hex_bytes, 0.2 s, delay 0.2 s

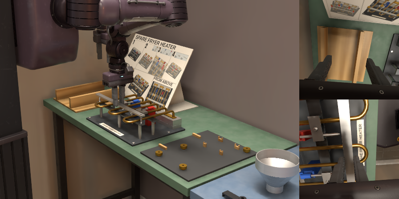R -116 590 1666, 0 100 0, -79 0 -61, 18. L -201 510 2027, 0 100 0, 60 0 -80, 70. Base. Camera 702, 0 33 94, 100 0 0

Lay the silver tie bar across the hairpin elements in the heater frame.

8017F382A800800800FF38008008008008008005E2800800800
